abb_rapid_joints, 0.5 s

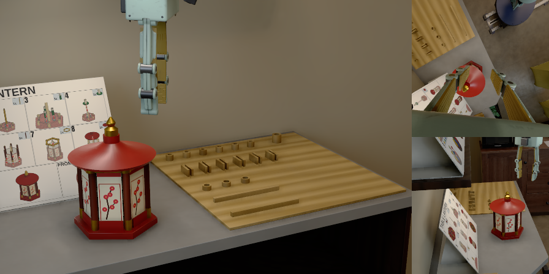R joints -30 22 93 0 64 155, 671 365 317, 3 1 -100, -82 57 -2, 69. Torso joints 13. Camera -580 852 675, 86 -41 -31, -44 -90 0
MoveAbsJ [-29.8,21.7,92.6,-0.3,64.1,154.9], vmax, fine, tool0;
g_MoveTo 69.5;
Set_torso [13.2];

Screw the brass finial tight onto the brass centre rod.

MoveAbsJ [-29.7,21.0,93.4,-0.1,65.5,153.3], vmax, fine, tool0;
g_MoveTo 69.0;
